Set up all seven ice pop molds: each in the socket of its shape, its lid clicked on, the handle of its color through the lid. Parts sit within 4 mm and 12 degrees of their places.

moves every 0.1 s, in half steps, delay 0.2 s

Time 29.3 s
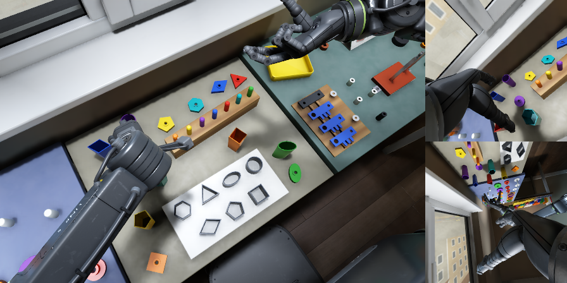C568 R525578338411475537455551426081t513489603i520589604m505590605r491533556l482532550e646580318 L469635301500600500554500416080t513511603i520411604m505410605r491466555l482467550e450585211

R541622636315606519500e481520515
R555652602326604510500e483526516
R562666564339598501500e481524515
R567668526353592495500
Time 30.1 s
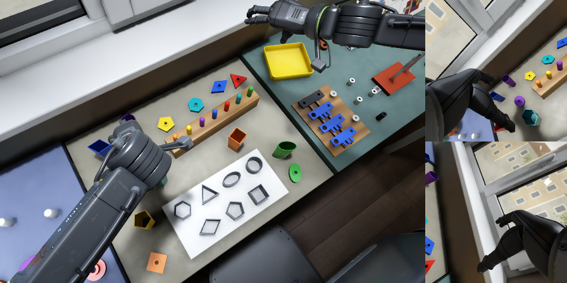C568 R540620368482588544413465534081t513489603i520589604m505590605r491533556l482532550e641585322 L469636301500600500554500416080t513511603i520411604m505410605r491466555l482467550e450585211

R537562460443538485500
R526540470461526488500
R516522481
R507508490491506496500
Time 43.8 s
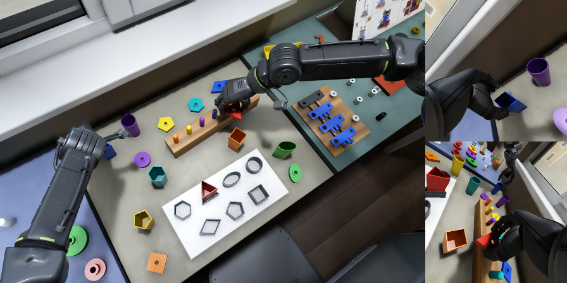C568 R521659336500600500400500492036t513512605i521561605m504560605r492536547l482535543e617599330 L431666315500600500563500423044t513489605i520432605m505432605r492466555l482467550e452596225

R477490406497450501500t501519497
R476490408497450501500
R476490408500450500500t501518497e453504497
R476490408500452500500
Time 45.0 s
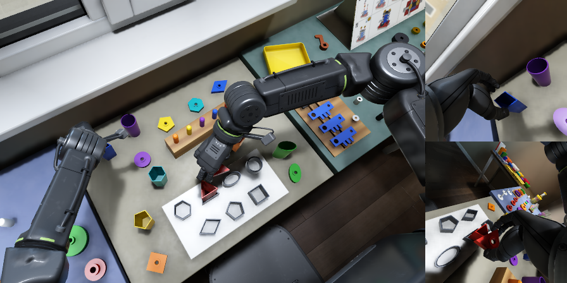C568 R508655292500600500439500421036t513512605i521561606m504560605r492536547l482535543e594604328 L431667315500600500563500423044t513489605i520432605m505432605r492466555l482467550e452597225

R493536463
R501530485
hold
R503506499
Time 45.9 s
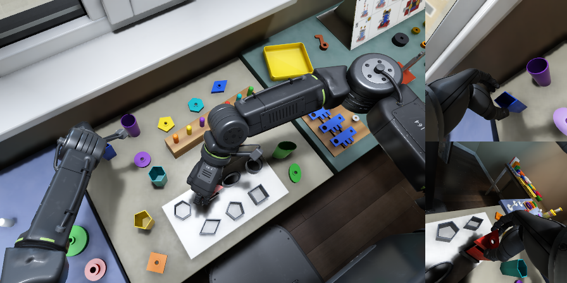C568 R505661283500600500454500411036t513512605i521561606m504560605r492536547l482535543e584608325 L431667315500600500563500423044t513489605i520432605m505432605r492466555l482467550e452597225

R504498502
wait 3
R500510504499504502500 L500506500
R496522507498506504500 L497516501
R496532507498508504500 L497530501
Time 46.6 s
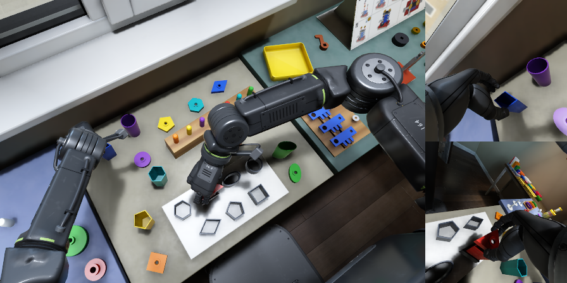C568 R505661283500600500454500411036t513512605i521561606m504560605r492536547l482535543e584608325 L431667315500600500563500423044t513489605i520432605m505432605r492466555l482467550e452597225

R500534504t502521495i497488497m501491497 L499540502t500496500i500503500m500503500
R501532503t503534489i497482494m500485494r500500501 L500538500t500494500i500505500m500505500
R503528499t505543483i496477493m500480492 L503532499m500505500
R503526499i496477492m500480491 L503518499t500495500i500505500m500505500
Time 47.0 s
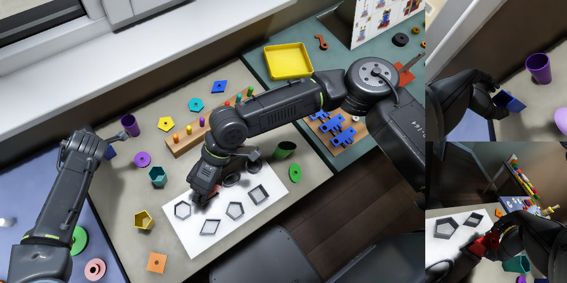C568 R505666284499600499451499413036t513512604i521561606m505560605r492536547l482535543e585611325 L430672315500600500563500423041t513488605i520433606m505434605r492466555l482467550e453599226

R503524499i496476492m500479491r499500500 Lt500499500i500501500m500501500
Rt505541483 Lt501483496i500508498m500508497r500500499l500500499
R502512501r500500499e496500498 Lt503469489i499515496m499515495r500500497l501500498
Lt504463484i498519494m499518493
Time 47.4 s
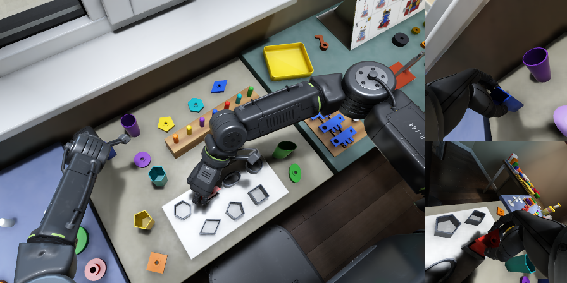C568 R505669284499600499450498413033t513515604i522561605m503559605r492536548l482535543e585613325 L430675315500600500563500423033t513484605i520438606m505438605r492466555l482467550e453601227

Lt503467486i498517495m499516494l501500498
L501500498t503470488m500517494r500500498l501500498
Lt502473490i499515496m500515495r500500498
Rm502482493 Lt502478493i499513497m500512496r500500498l500500498
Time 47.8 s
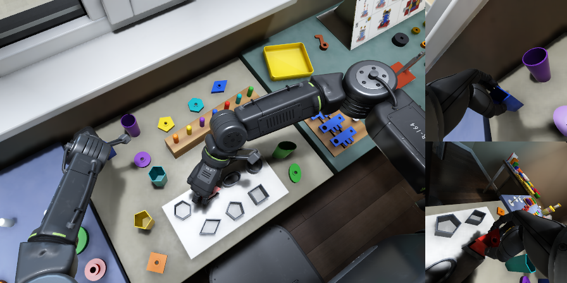C568 R505669284499600499450499413032t513515604i523560605m503558605r492536547l482535543e585612325 L430675315500600500563500423029t513480604i519439605m505439605r492466552l483467548e453601228

Lt501482495i499510498m499509497r500500498l500500498
Rt504539484 Lt500486497i499508499m499507498r500500498
Lt500489498i500506499m500506499r500500498l500500498
Rt504538485 L500502500t500490498m500505499
Lt501487497m500506499r499499499l500499499
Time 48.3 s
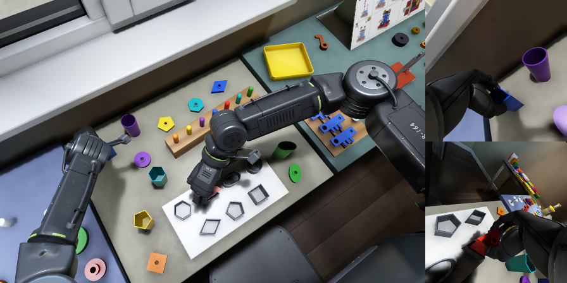C568 R505669284499600499450499413032t513515604i523560605m504559605r492536547l482535543e585612325 L430675315500600500563500423030t513482604i519439605m505439605r492466549l482467545e453601228

Lt501484496i499508499m500508498l500499499
Lt502481495i499509498m500509497r500499499
Lt502479494i499510498m500510497r500499499l500499499
Rm501483493
Lr500499499
R500506500t501520495i496488497m500491497 L502492501r500499499
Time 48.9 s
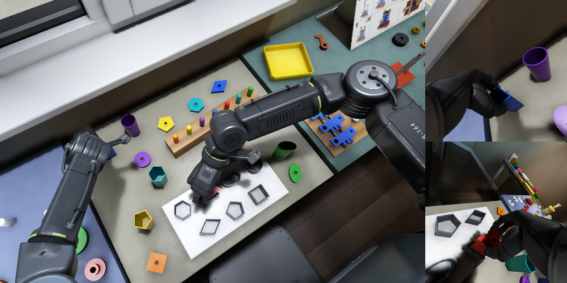C568 R505669284499600499450499413032t513515604i523560605m504559605r492536547l482535543e585612325 L430675315500600500563500423030t513482604i520440605m506439605r492465548l482466543e453602228

R500498500t500501500i499500500m499500500 L503476499
R500494500t500499500i500501500m499501500 L504446497500504500500t502481495
R503494499t500499500i500501500m500501500 L510410494500508500500t502482495i499509498m499509497e494450475
Rt500499500i500501500m500502500 L520392486500520500500
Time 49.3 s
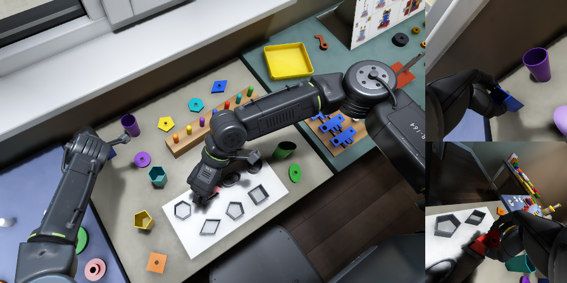C568 R505669284499600499450499413034t513514604i523561605m504559605r492536547l482535543e585612325 L430674315500600500563500423029t513482604i520439605m506439605r492464547l482465543e453601227

Rt500499500i500502500m500502500 L536398476500532500500t502483496i499508498m499508498
Rt500494500i499508500m500509500r500500502l500499502 L546424469500542500500
Rt500490500i499514500m501516500r500499503 L552452466500548500500
Ri496517499m502519499r500498506l501498504 L552474466500550500500
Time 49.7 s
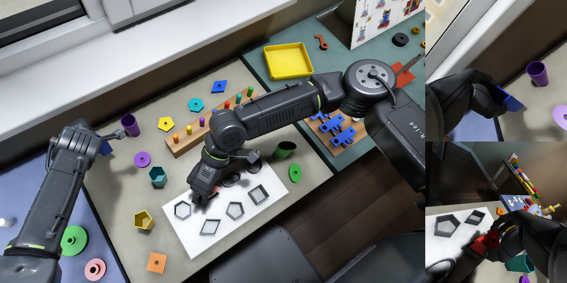C568 R505669284499600499450499413039t513511604i524564605m504562605r492536547l482535543e585612325 L432660314500600500556500417030t513482604i520439605m505439605r492464547l482465543e451593222

Ri496510499m501511499l500500503 L553486464500552500500
Ri497502500m501502500r500500503l501499504 L555490465500552500500
Ri499497500r500500502l500499503 L555492465500552500500
R503490499t499500500m500497500r500500502 L555492465499552497500
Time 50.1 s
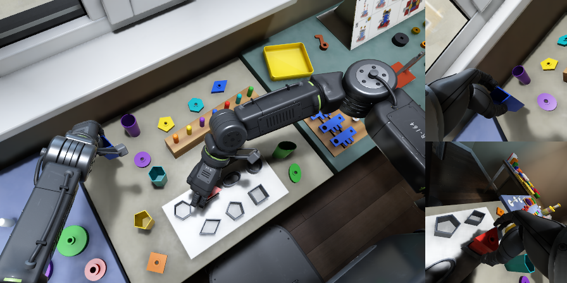C568 R505669284499600499450499413065t513502604i521580605m505580605r492534552l482533547e585612325 L440654308499600500533500405030t513482604i520439605m505439605r492464547l482465543e449592213

R503476499i500498500m500498500 L555492465499552497500e495506473
R516460508500496500500 L553492464498552499500
R541448520500490500500r500500501 L555492465500550500500
R571454537500484500500t500507500i500493500m500494500 L553492464500550500500
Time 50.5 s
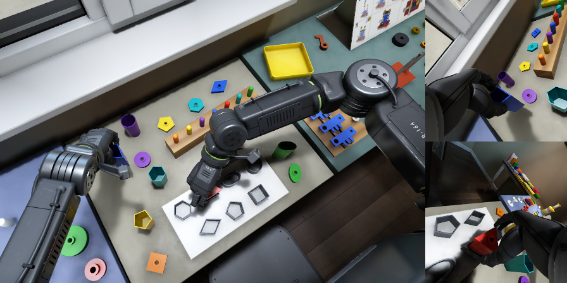C568 R505668284499600499450499413063t513501604i520577605m506577605r492534555l482533550e585611325 L449652303500600500504500400030t513482604i520439605m505439605r492464547l482465543e448593206

R597474552500476500500t500512500i500488500m500489500e578488523 L555492465500550500500
R614496562501472498500t500506500i500497500m500497500 L555492465500552500500
R620510568501470498500t501520498i499491500m500491499r500500498l501501499 L555492465498552499500
R625516568501470498500t500502500i500497500m500497500r499500500l501500500 L552492466499552497500
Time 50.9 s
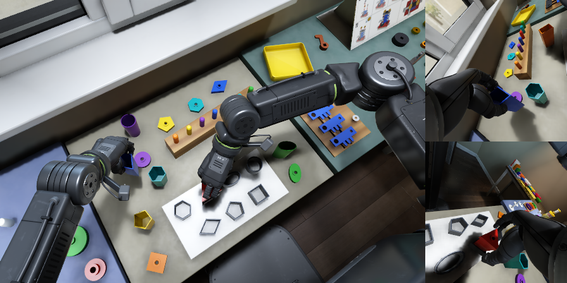C568 R513661289499600499457499410052t512507604i520571605m506572605r492534555l482532550e593609328 L457651297499600500476500403030t513482604i520439605m505439605r492464547l482465543e447594202

R625518568501470498500t501508500i500494500m500495500e598508505 L552492466498552499500
R627518569501468498500t502520495i499487498m499488498r500500499l500500499e590486502 L553492464500550500500
R627518569501468498500t500497500i501500500m500499500r500500501l500500501e585460499 L553492464500550500500
R625518568499470497500i500503500e574448498 L553492464500550500500
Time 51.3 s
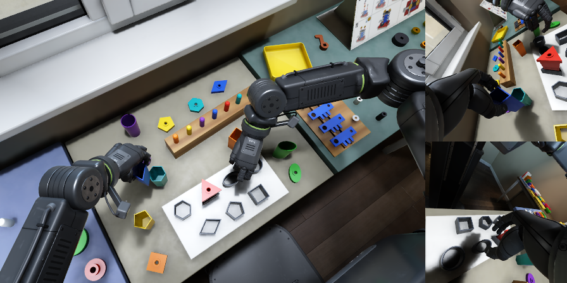C568 R532663300499600500472499404036t513516604i520565605m505566605r491534555l482533549e610610330 L465650292500600500450500414030t513482604i520439605m505439605r492464547l482465543e447596199

R620516563499470497500i501507501r500500501l500500501e563442493 L552492466498552499500t500482495i499509498e500502504
R606514556499474497500e551448492 L552490466498552499500e500500509
R584510543501480498500e535462493 L552492466498550499500e500500509
R555506529501486498500e522478495 L552492466498550499500e500500509
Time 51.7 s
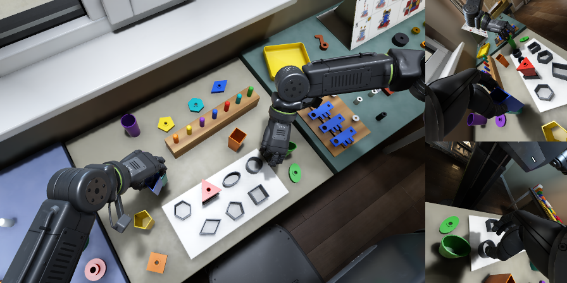C568 R552665311499600500489500401036t513516604i520564605m505564605r491534556l482533550e623603330 L474649286499600500428500431030t513482604i520439605m505439605r492464547l482465543e447597198

L552492466501550498500t502482495m500509497e500502513
R513502506 L552492463500552500500e501498516
L552492463500550500500
R503500499 L552492463498550499500
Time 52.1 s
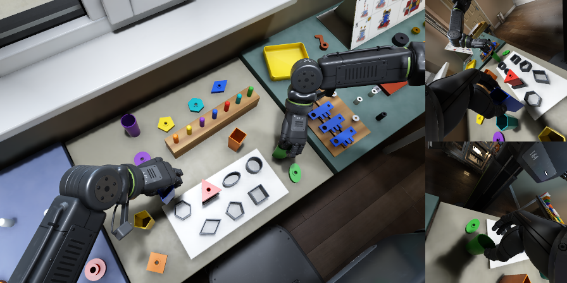C568 R563667317499600500498500400038t513514604i520565605m505564605r492534555l482533550e628598328 L482648281500600500411500454030t512482604i520439605m505439605r492464547l482465543e447597200

L552490466498550499500
L552490466498550499500
L552492466500552500500
L551492465500552500500
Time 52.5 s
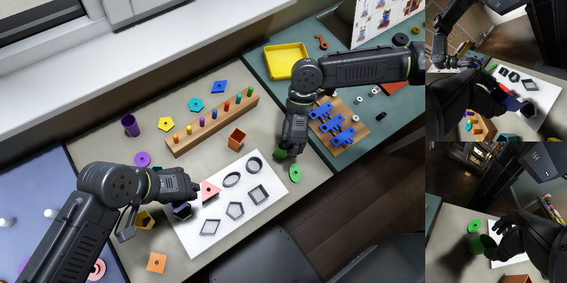C568 R563667317500600500499500400039t513514604i520565605m505564605r492534555l482533550e628598328 L490647275500600500402500481030t513482604i520439605m506439605r492464547l482465543e447597202

L552492463500550500500e505494531
L552498463498550499500e507478535
L553512464498550499500e509476540
L549540468498546499500e508484542
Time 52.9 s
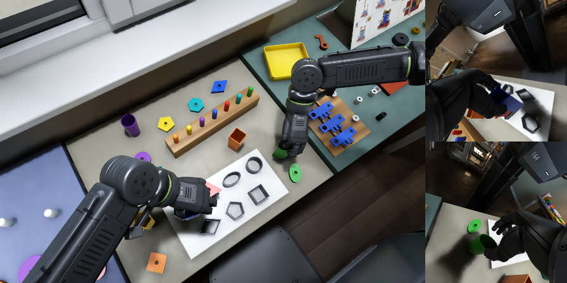C568 R563667317500600500499500400039t513514604i520565605m505564605r492534555l482533550e628598328 L498645269500600500400500510030t513482604i520439605m506439605r492464547l482465543e447596207

L539578475500538500500e507504541
L525594481500526500500e505522536
L513588486e503528526
L506560492
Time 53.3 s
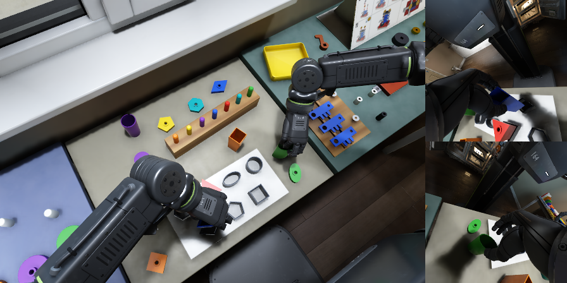C568 R563667317500600500499500400039t513514604i520565605m505564605r492534555l482533550e628598328 L506650264500600500406500535030t513482604i520439605m506439605r492464547l482465543e449594213

hold
L501512498
hold
L501500498
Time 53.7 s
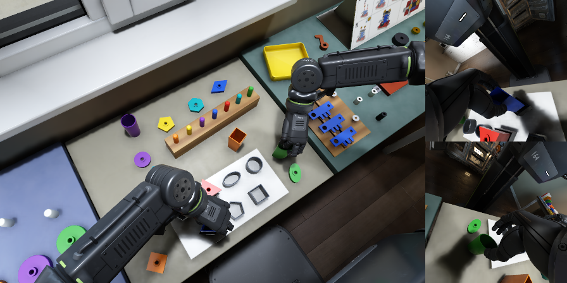C568 R563667317500600500499500400039t513514604i520565605m505564605r492534555l482533550e628598328 L508662263500600500409500541030t513482604i520439605m506439605r492464547l482465543e449597216

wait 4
R499498497
L501498498
hold
hold
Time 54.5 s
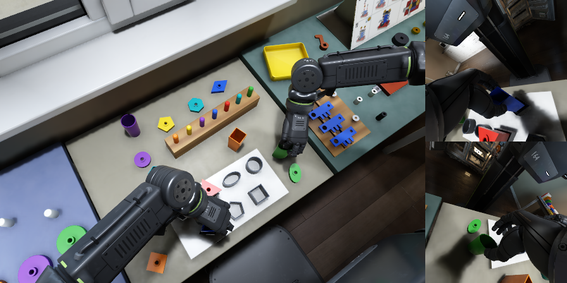C568 R563667317500600500499500400039t513514604i520565605m505564605r492534555l482533550e628598328 L508663263500600500409500541030t513482604i520439605m506439605r492464547l482465543e449598216

hold
R498508499 L504512497500502500500
R496516498 L505526498502502501500
R496530498 L505540498
R498540499t500503501i500497500m500498501 L503546499
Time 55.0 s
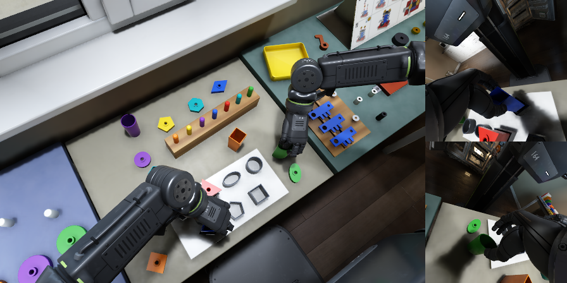C568 R563667317500600500499500400039t513514604i520565605m505564605r492534555l482533550e628598328 L508663263500600500409500541030t513482604i520439605m506439605r492464547l482465543e449598216

R501540498t500505501i500495500m500496501 L503542499
R501532498t500505500i500495500m500495500 L501534498
R501520498t500505500i500494500m500494500 L501520498t503482495i499510498
Rt500502500i500499500m500499500
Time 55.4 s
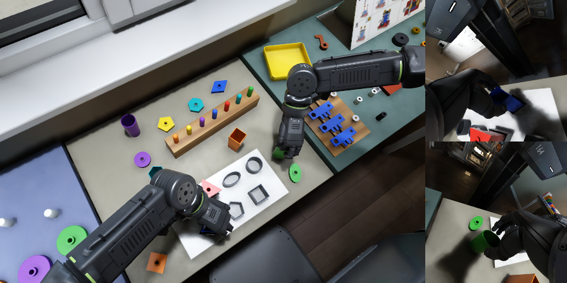C568 R562673317500600500499500400035t513516605i520563606m505563606r492534555l482533550e626601329 L508670263500600500409499541030t513482604i520439605m506439605r492464547l482465543e449601218

Rt501511498i499495499m500495499r500500499l500500499
Rt502526491i498488496m499488495r500500497l500500498 Lt502480495m500509497
Rt504537482i498481493m499482491l501500498 Lt502479494
Rt503533485i498482494m499483492l501501498 Li499510498
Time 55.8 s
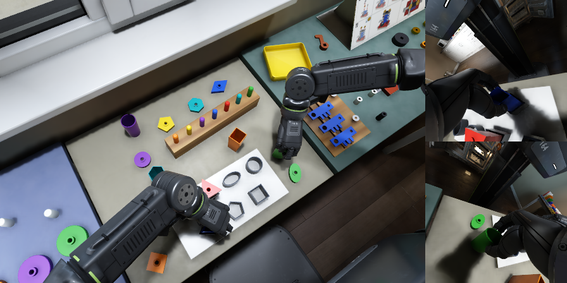C568 R562675317500600500499500400027t513520605i520559605m505559606r492534555l482533550e626602329 L508672263499600501409499541030t514482604i520440605m506440605r492464547l482465543e450603218

Rt503531486m500483493r500500498l501501498
Rt503528488i498484495m500485494r500500498
Rt502525490i499486496m500487495r500500498l500500498
Rt502522492i499488497m499489496r500500498l500500498
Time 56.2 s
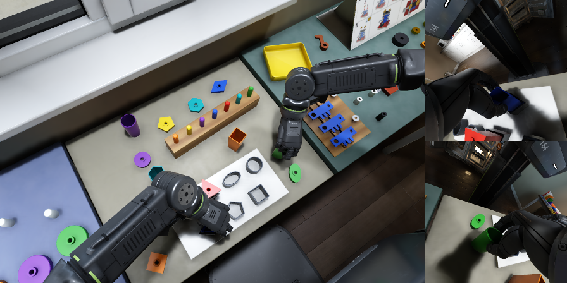C568 R562676317500600500499500400022t513523604i520558605m505558605r492534552l482534547e626602329 L508672263499600500409499541029t514482604i520440605m506440605r492464547l482465543e450603218

R501490498t501517495i498491498m499491497r500500498 L501500498t500489498i499505499m500505499
R501474498t501516495i498492498m499492497r500500498l500500498 L501498498t499500500i500501500m500501500
R497448496500506500500t501514496m499493498r500501498e508472497 L501496498t500501500i500499500m500499500
R492420494500516500500t501513497i499492498l500501498 L498496499t500501500i500498500m500498500
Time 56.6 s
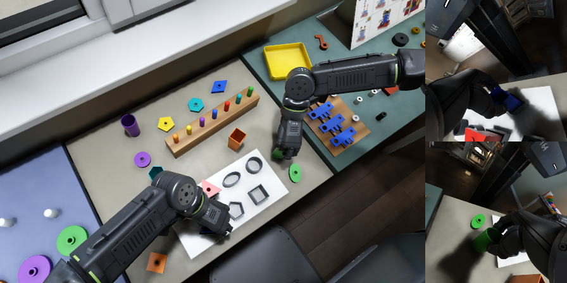C568 R562675317500600500499500400023t513522604i520558605m506558605r492534550l482534545e626602329 L508672263499600500409499541030t514482604i520440605m506440605r492464547l482465543e450603218

R485418490500528500500e513470495 L498490499t500501500i500497500m500497500e502490501
R480438486500540500500t502517495i499491498m500491497r500501499e521472493 L498474499t500502500i500497500m500497500
R477468484500546500500t502519495 L496452503500496500500t500505500i500495500m500495500r500501501l500500501
R474486485500550500500t502519494 L488430512500488500500t500508500i500493500m500493500r500503503l501502502
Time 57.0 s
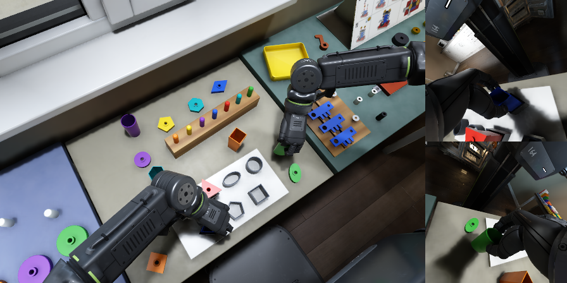C568 R561665317500600500492500400024t512521604i520557605m505558605r492535548l482534543e629597328 L508672263500600500409499541034t514484604i520437605m506438605r492464547l482465543e450602218

R475494483500550500500r499501499 L476432526500478500500t499507500i500494500m499493500r500501505l500502504
R473496482500552500500 L465454541500466500500i500496500r500501504l500501503e499480488
R473498482499550502500 L458482550500458500500l500500502e498490490
R472498484499552502500t501517495 L452498557500452500500r500499503l500500501e497500492
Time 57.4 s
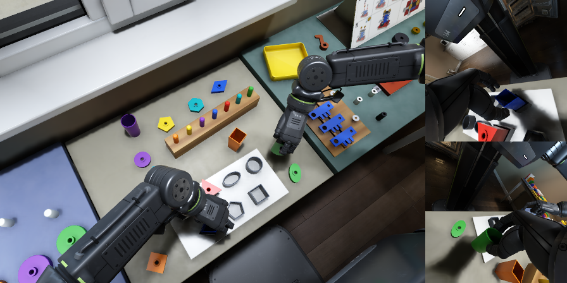C568 R557661315500600500466500406024t513521604i520557605m505558605r492536547l482535543e632595327 L507663265499600501407499537048t513491605i520431605m506431605r492466549l482467545e449598216

R474498485499550502500 L451504559500450500500r500500504l500500501e498504495
R475498483500552500500 L451504559500450500500r500499503l500500501e499502497
R476498481500550500500 L450506556502450501500r500500502l500500501
R475496483500550500500 L450504558502452501500l500500501
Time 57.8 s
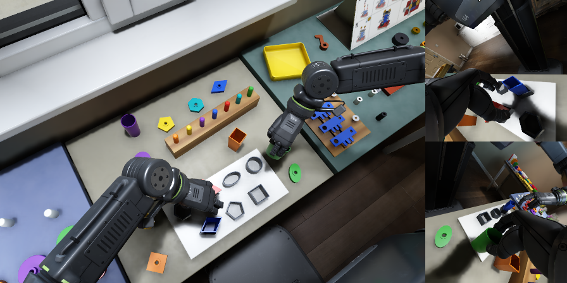C568 R553661312500600500441500420024t513522604i520558605m505558605r491536547l482535543e634594327 L499660274500600500401500513051t513493604i520429605m505429605r492466553l482467547e449597214

R473496482502550501500 L450504558502452501500l501500502
R473498482500552500500 L451504559502452501500
R473498482499552502500e493486501 L452506557502450501500e505500509
R475496483499552502500e495498502 L452506557502450501500l500500501e505498513
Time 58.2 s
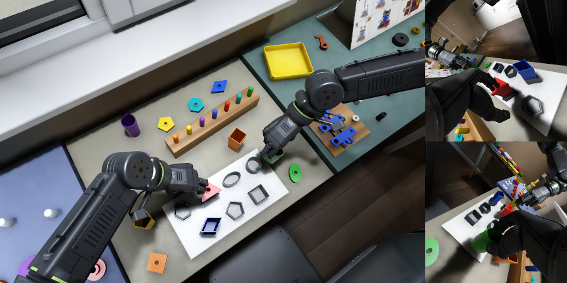C568 R549661310501600500421501439024t513522604i520558605m505558605r491536547l482535543e635591326 L491661283500600500401500485051t513493604i520429605m505429605r492466555l482467548e449598214

R475496483499550502500e494512504 L452506557502450501500e504498515
R475496483500550500500e487508505 L451504559500450500500e503500517
R473498482500552500500e479506506 L451504559500450500500e503500521
R473498482502552501500 L451504559502452501500e506500523
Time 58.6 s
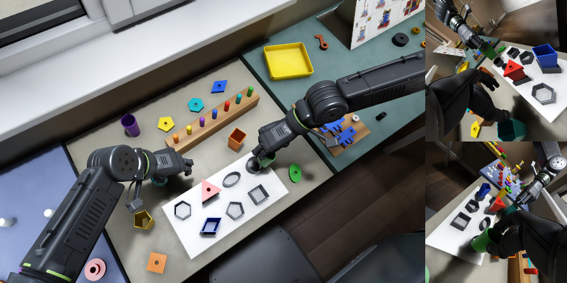C568 R544661307501600500407500464024t513522604i520558605m505558605r491536547l482535543e634590326 L483662293500600500409500459051t513493604i520429605m505429605r492466555l482467550e449598216

R473498482502552501500 L452506557502452501500e508498529
R473496482501552503500 L452506557502452501500
R472496484501552503500 L454506558502450501500
R472496484499552502500 L451504559502450501500
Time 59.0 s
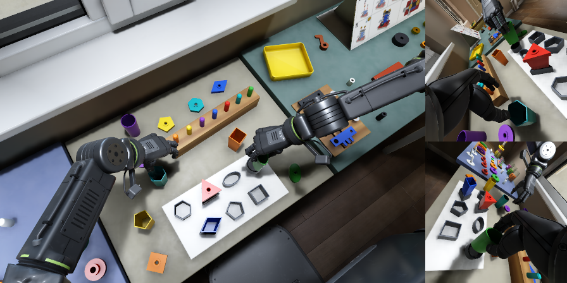C568 R540661305501600500400501492024t513522604i520558605m505558605r491536547l482535543e630591327 L475663303500600500424500436051t513493604i520429605m505429605r492466555l482467550e450598219

R472496484499552502500 L451504559502450501500
R474498485499552502500 L452504557502450501500
R475498483502552501500e434512508 L454504558502450501500e519490543
R475498483500552500500e424498505 L454504558502450501500e524490547
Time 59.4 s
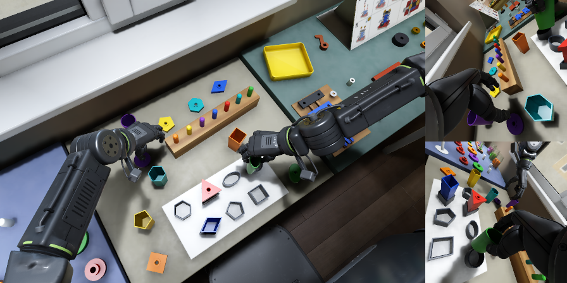C568 R535660302501600500402501520024t513522604i520558605m505558605r491536547l482535543e623594329 L467665312500600500444500417051t513493604i520429605m505429605r492466555l482467550e452597224

R474496481500552500500e418492500 L451504559500452500500e526490555
R473496482500552500500e413480495 L451504559499452502500e530494557
R473496482502552501500e406466487 L452504557499452502500e532498558
R475498483502550501500e400450478 L455504556501452503500
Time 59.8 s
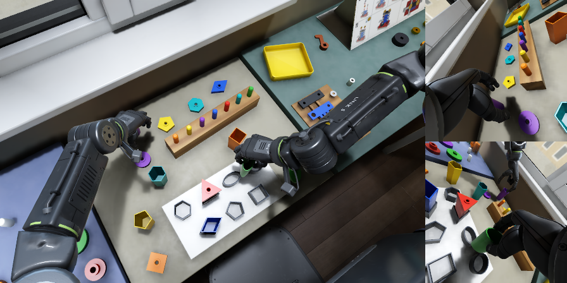C568 R531660300500600500412501548024t513522604i520558605m505558605r491536547l482535543e612595330 L459665322501600500469500405051t513493604i520429605m505429605r492466555l482467550e455596231

R475498483502550501500e400444471 L460504550502458501500
R475498483500550500500e407448468 L470502539502466501500e525516539
R478504485500544500500e419462469 L481502524501478503500e516516526
R485514490500532500500e437480474 L492500512
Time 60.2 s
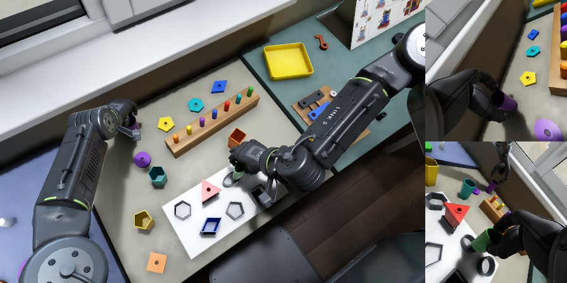C568 R526660298500600500429500571024t513522604i520558605m505558605r491536547l482535543e597589327 L451666331501600500495500400051t513493604i520429605m505429605r492466555l482467550e460596239

R492520494500518500500e458492482
Re479500492
L504498500500500500500
hold
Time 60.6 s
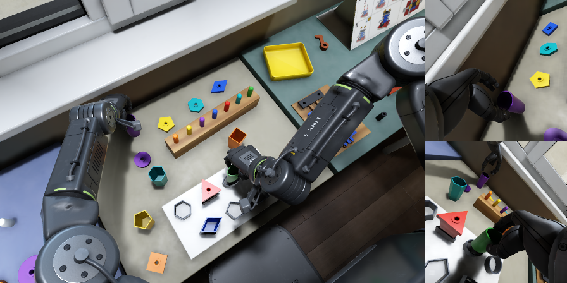C568 R523662296500600500445500583024t513522604i520558605m505558605r491536547l482535543e586584323 L448667334500600500504500400051t513493604i520429605m505429605r492466555l482467550e462597242

hold
hold
R503510499501504503500e493504496 L501506498
R504524497502506505500e485506495 L498516499
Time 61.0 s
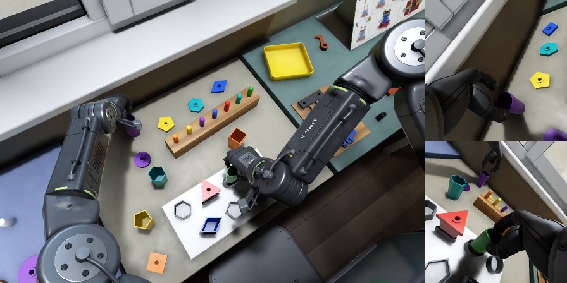C568 R523663296500600500446500584024t513522604i520558605m505558605r491536547l482535543e585584323 L448667335500600500504500400051t513493604i520429605m505429605r492466555l482467550e462597243

R505540498e476508490 L498530499
R503550499e476516495 L498540499t500497500i500503500m500502500
R503546499e479522497 L501540498t500495500i500505500m500505500
R503538499e487524500 L503532499t500495500i500505500
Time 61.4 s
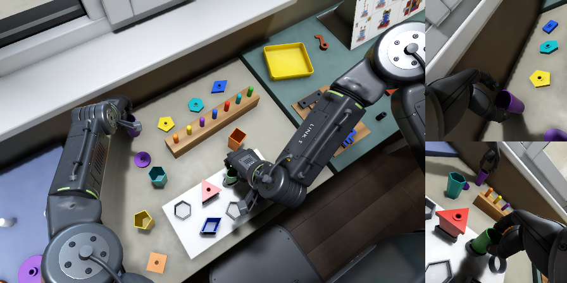C568 R523667296498600500448499585024t513522604i520558605m505558605r491536547l482535543e583584322 L448670335500600500504500400051t513493604i520429605m505429605r492466555l482467550e462599243

Re495516502 L504518497t500495500i500505500m500505500
R503510499 L504508497t500496500i500504500m500505500
Lt500496500
Lt500494500i500503500
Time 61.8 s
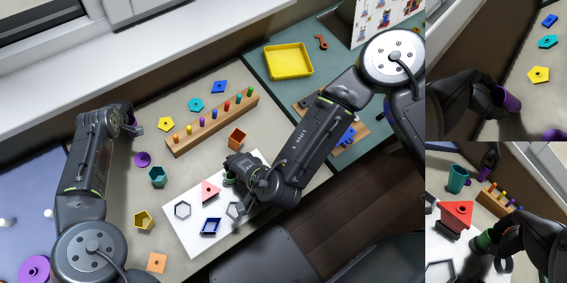C568 R523673296498600500448498585023t513522604i520557605m505558605r491536547l482535543e580588321 L448675335500600500504500400041t513488605i520435605m505434605r492466555l482467550e463603244

Lt502477495i499511498m500509497r500500498l500500498
Lt503463487i498518495m500516494
Li498519495r500500497l501500498
L503498499t503468489m500516495l501500498
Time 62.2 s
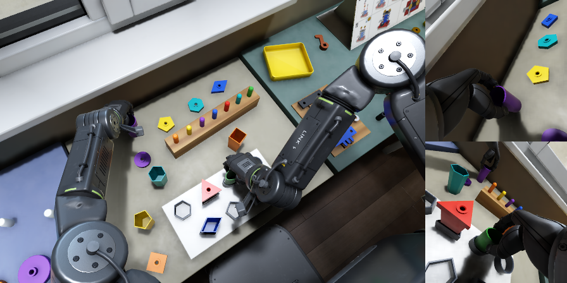C568 R523673296498600501448498585023t513522604i520557605m505558605r491536547l482535543e580588322 L448675335500600500504500400036t513485605i520436605m505437605r492466555l482467549e463603244

Lt503474492i498516497m500513497r500500498
Lt502480495i498512498m500510498r500500498l500500498
Lt502485497i498509499m500507499r500500498l500500498
Lt501489498i499507499m500506499r500500498
L503498499t501492499i499506499m500504499r500500498l500500498
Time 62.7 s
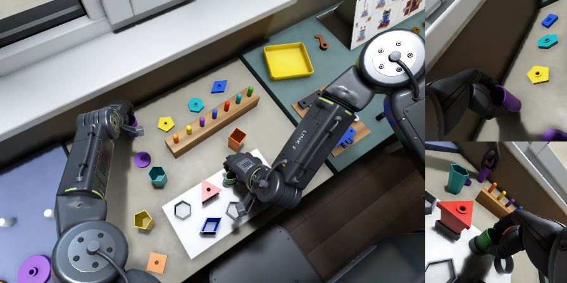C568 R523673296498600501448498585023t513522604i520557605m505558605r491536547l482535543e580588322 L448675335500600500504500400036t513485604i521436605m505437605r492466551l483467546e463604244

Lt501494499i499505499m500503499r499500498l500499498
Lr499499499l500499499
Lt501489498i499507499m500505499
Lt501484497i499509499m500507499r500499499l500499500
Lt502478495i499511498m500509497r500499499l500499499
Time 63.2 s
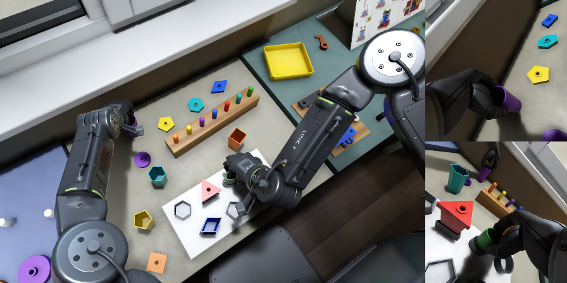C568 R523673296498600500448498585023t513522604i520557605m505558605r491536547l482535543e580588322 L448675335500600500504500400037t513487604i520436605m505437605r491466549l482466544e463604244

Li499512498
Rt501508498i500495499m500496499 Lt501480496i499511498m500508498r500499499
R503498499t500501500i500499500m500499500 Lt501482496i498510498m500507498r500499499
Rt500499500i500501500m500501500 Lt501483497
